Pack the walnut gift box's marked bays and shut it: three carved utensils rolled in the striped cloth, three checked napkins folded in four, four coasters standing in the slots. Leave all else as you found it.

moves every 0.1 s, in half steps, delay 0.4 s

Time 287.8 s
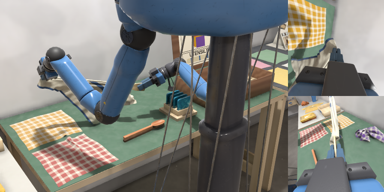C526 R496678649412542479477500597009e583665591 L389653624456564563463423552002e468657545

hold
hold
hold
hold
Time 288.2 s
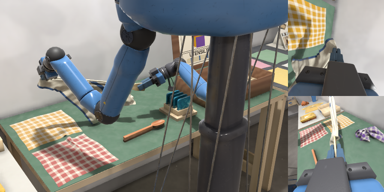C526 R496678649412542479477500597009e583665591 L388653624456564563463423552002e468657545

hold
hold
hold
hold
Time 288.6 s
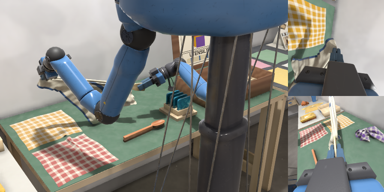C526 R496678649412542479477500597009e583665591 L388653624456564563463423552002e468657545

hold
hold
hold
hold
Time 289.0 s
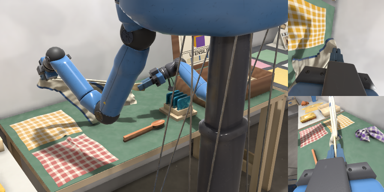C526 R496678649412542479477500597009e583665591 L388653624456564563463423552002e468657545

hold
hold
hold
hold
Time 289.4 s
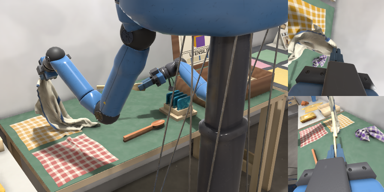C526 R496678649412542479477500597009e583665590 L388653623455564563463423552002e468657545

hold
hold
hold
hold
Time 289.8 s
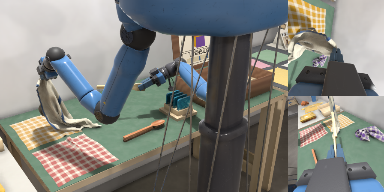C526 R496678649412542479477500597009e583665590 L388653623455564563463423552002e468657545

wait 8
R503500499 L498498499
L496496499
R504496501 L493496496
R506494502 L489494495
R506494502 L485492495
R508494502 L483492495
R508494502 L483490495
R508494500 L483490495
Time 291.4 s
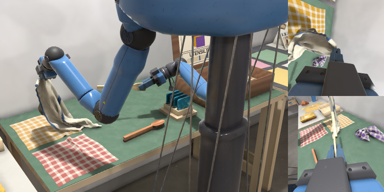C526 R497678649412542479477500597009e583665590 L387652623455564563463423552002e467657545

R506494500 L485492495
R506496502 L487494496
R504496501 L490494497
L494496498
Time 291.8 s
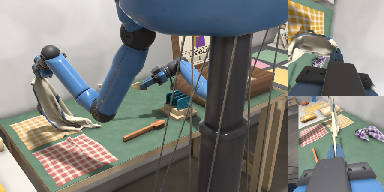C526 R498677650412542479477500597009e583665590 L383650622455564563463423552002e464655546

R502498501
hold
hold
hold
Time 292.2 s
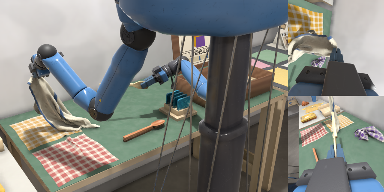C526 R499676650412542479477500597009e583665590 L380649621455564563463423552002e462654546

hold
hold
R496500501501498498504 L504494499502500501504
R490502505503496497500 L509488499
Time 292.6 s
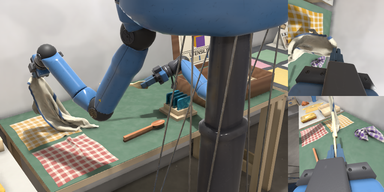C526 R500676650412542479477500597009e583665590 L380649621455564563463423552002e462654546

R481504513506494494500 L517478499501500503500
R475506520507492490500 L523468499503500503500
R467506525510490488500 L529460501505500504500
R465508527510488486500 L534454500505502504500
R466512527512488487500 L534454500505502504500
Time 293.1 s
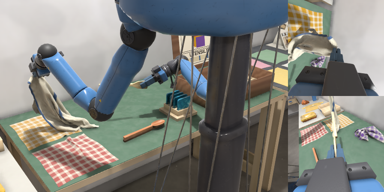C526 R498676651413543478475499597009e582665592 L381648621455563563463423551002e462654546

R469520526514488488500 L534454500507500504500
R472530523516488490500 L534454498507500504500
R477536520515488492500 L534454498505500504500
R480540519517488493500 L534454500505500504500
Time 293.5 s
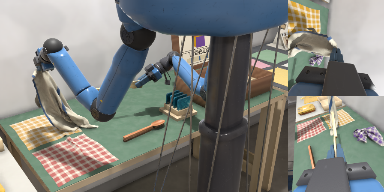C526 R492678656419553475468495594009e576663602 L387640621454560565465420549002e464655546

R479542521519488491500 L534452500507500504500
R479542521518490491500 L530450497507500504500
R481542519517490493500 L528450498507500504500
R482538517514490494500 L526448498507500504500
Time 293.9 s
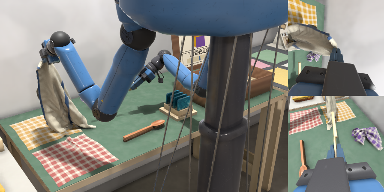C526 R485684661426562473458488590009e570660609 L395630621452556568468417546002e465655547

R485532516513492493500 L524448497508500507500
R490522512510494495500 L520452496508500507500
R494514505507496498500 L518458497507500504500
R497506501 L513470498
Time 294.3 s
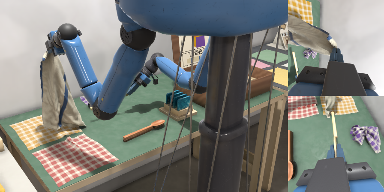C526 R481694666432569476449479583009e565658614 L402619620450551570471414541002e465655549

R499506502 L507482498501500503500
R502510501 L503492499
R500514500 L502496501502500501500
R500518500
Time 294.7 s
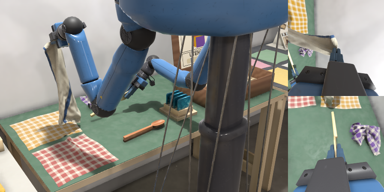C526 R478700668436573478444475579009e562656617 L406608620448545573474410536002e464653552

R500520500
R501522498
R501520498
R503522499
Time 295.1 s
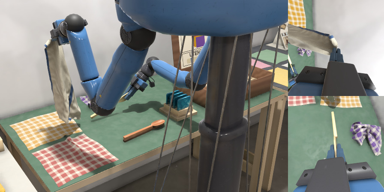C526 R478702669436573478444475579009e562656617 L407606620448543573475410535002e463652553

R502524501
R500522500
R500522500503500497500
R500524500
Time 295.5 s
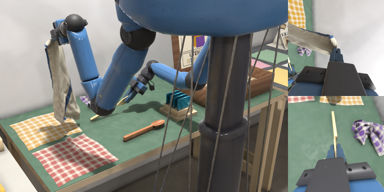C526 R478707668435573477444475579009e562656617 L407606620448543573475410535002e464652553

R501524498
R500520500
R500516500
R502512501
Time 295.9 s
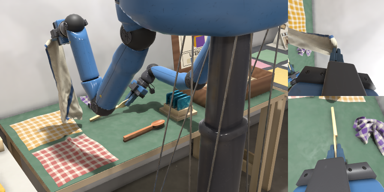C526 R478712669435573478444475579009e562655617 L407606620448543573475410535002e464652553

R500508500
hold
hold
hold
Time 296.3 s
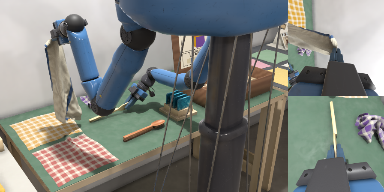C526 R478716668436573478444475579009e561655618 L407606620448543573475410535002e464652553

hold
R502500501501500498500
hold
hold
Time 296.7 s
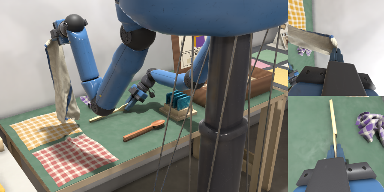C526 R478717669436573478444475579009e561655618 L407606620448543573475410535002e464652553

R500500500
hold
hold
hold
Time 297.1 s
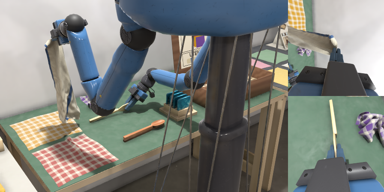C526 R478717669436574478444475579009e561655618 L407606620448543573475410535002e464652553

hold
hold
hold
hold
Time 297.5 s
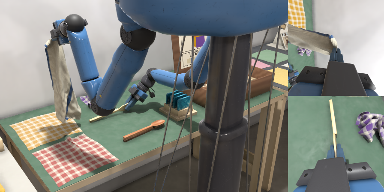C526 R478717669436574478444475579009e561655618 L407606620448543573475410535002e464652553

hold
hold
hold
hold
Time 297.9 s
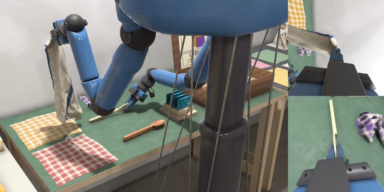C526 R478717669436574478444475579009e561655618 L407606620448543573475410535002e464652553

hold
hold
hold
hold
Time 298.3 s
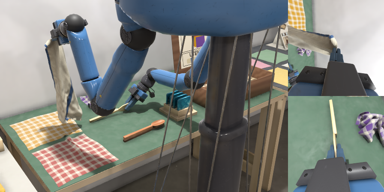C526 R478717669436574478444475579009e561655618 L407606620448543573475410535002e464652553

hold
hold
hold
hold
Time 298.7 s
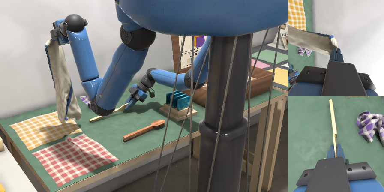C526 R478717669436574478444475579009e561655618 L407606620448543573475410535002e464652553

hold
hold
hold
hold
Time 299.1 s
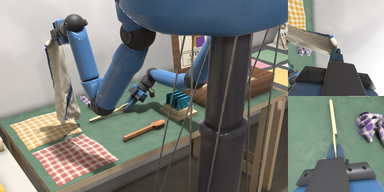C526 R478717669436574478444475579009e561655618 L407606620448543573475410535002e464652553

hold
hold
hold
hold
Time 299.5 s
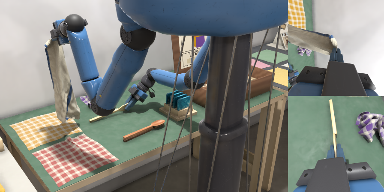C526 R478717669436574478444475579009e561655618 L407606620448543573475410535002e464652553

R500500500500500500520
hold
hold
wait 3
R501500498500500500516
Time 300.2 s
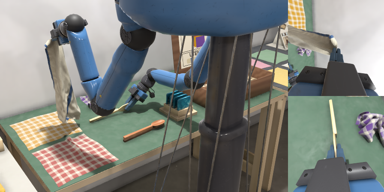C526 R478717669436573478444475579009e561655618 L407606620448543573475410535002e464652553

hold
R503500497500500500516
R504496495
R504494493500500500511
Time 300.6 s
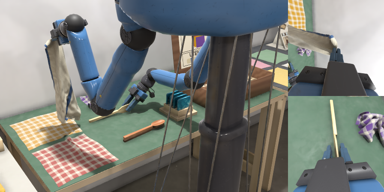C526 R478717669436574478444475579036e561655618 L407606620448543573475410535002e464652553

R504494493
R506492495
R503488497
R503486497
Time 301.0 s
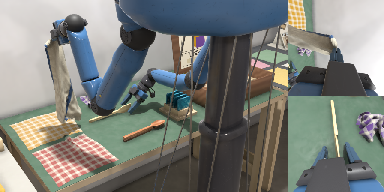C526 R478717668436574478444475579066e562655618 L407606620448543573475410535002e464652553

R501486496
R499486497
R495478496
R494472494501500498496
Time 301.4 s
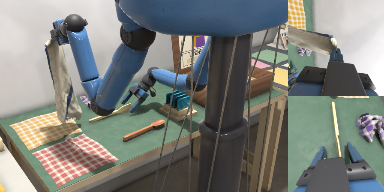C526 R479715667436574478444475579070e563656616 L407606620448543573475410535002e464652553

R490472493501502490500
R486480490503504482491
R483488488505504476500
R481496486506506473494
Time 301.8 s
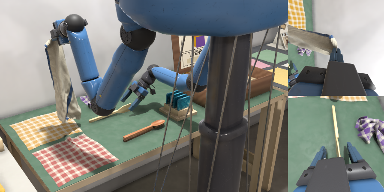C526 R479711666436574478444475579070e563657615 L407606620448543573475410535002e464652553

R479500487506506473500
R479500485505506470495
R481500486505506470500
R481500486505506470495
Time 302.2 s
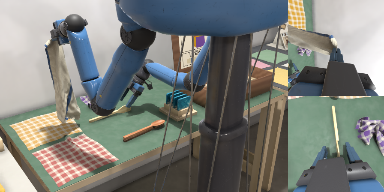C526 R476707664447583482443481580055e560656614 L407606620448543573475410535002e464652553

R481500486507506471500
R483500486506506473496
R485498487504506474500
R486496490505504478500
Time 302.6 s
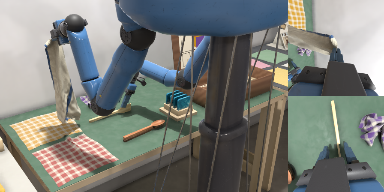C526 R471707661466593488444490582045e552653614 L407606620448543573475410535002e464652553

R490498493505502485500
R495500496502502492500
hold
hold
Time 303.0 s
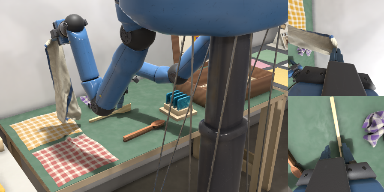C526 R467707658486599493447498585041e542647616 L407606619448543573475410535002e464652553

R501498498500500500500
hold
hold
hold
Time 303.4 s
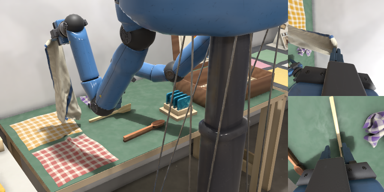C526 R466707657491599495448500585041e538645616 L407606620448543573475410535002e464652553

R503500503501500498500
R508502509503500499506
R512502516508500500500
R516502522513500500514
R521502527515500498500
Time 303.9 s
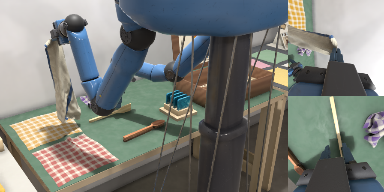C526 R466707657491599495448500585041e538645616 L407606620448543573475410535002e464652553

R524502532517498499509
R522508530515498498500
R516514524511500499500
R511520518506500500500
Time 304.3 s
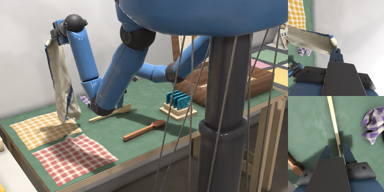C526 R469708660492600500448496585051e540646615 L407606620448543573475410535002e464652553

R507522513
R502516507
R501510504
R501504504
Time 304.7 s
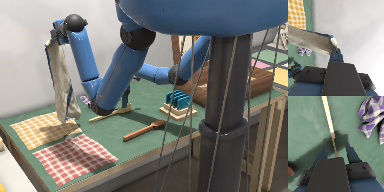C526 R473710667492599510447487584060e543648614 L407606620448543573475410535002e464652553

R498500506
R494498506
R493500510
R490498514
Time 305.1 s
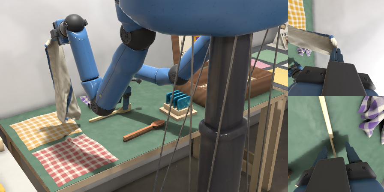C526 R474713669492599511447486584060e543648615 L407606620448543573475410535002e464652553

R489498515
R488500517
R488498517
R490498514
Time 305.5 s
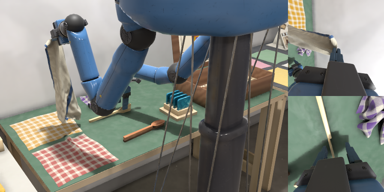C526 R473714670492599511447486584060e541646616 L407606619448543573475410535002e464652553

R490500512
R493500510
R496498505
R496496499
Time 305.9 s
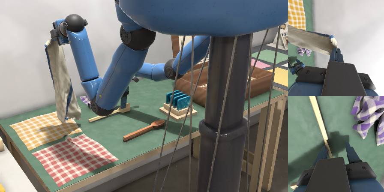C526 R470713674492599511447486584060e538642620 L407606620448543573475410535002e464652553

R494492494
R491488487
R487486481
R482486476
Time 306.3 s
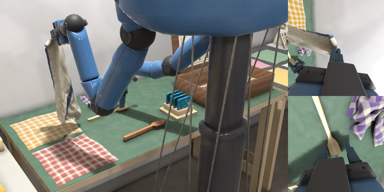C526 R469714676493599511447486584060e535640622 L407606620448543573475410535002e464652553

R479488473500500500495
R478494468
R476498468500500500491
R476500470
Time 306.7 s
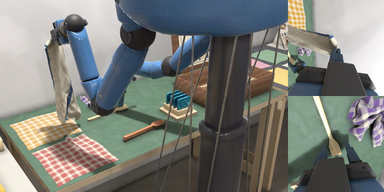C526 R467711674492599511447486584060e535640621 L407606620448543573475410535002e464652553

R476500470500500500493
R479500473
R482500476
R489500482
